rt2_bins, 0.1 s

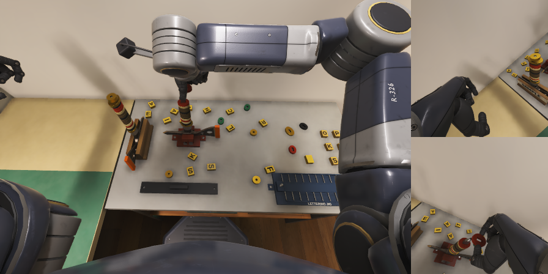R 463 62 1043, 2 7 -100, 98 -18 0, 12, tips 17 28 107, 17 64 108, 7 45 62, -10 43 56, -22 42 51. L 419 499 1079, -1 -9 -100, -98 18 0, 26, tips 16 -19 107, 16 -75 108, 6 -44 74, -10 -40 66, -21 -39 59. Base. Head 1 60. Camera 100 3 1410, 50 1 -87, 2 -100 0

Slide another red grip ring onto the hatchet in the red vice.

0 128 129 127 128 128 131 255 128 128 128 128 128 128 128 128 128 128 128 128 128 128 128 128 128 128 128 128 128 188 128 128 128 128 128 128 128 128 128 128 128 128 128 128 128 128 128 128 128 128
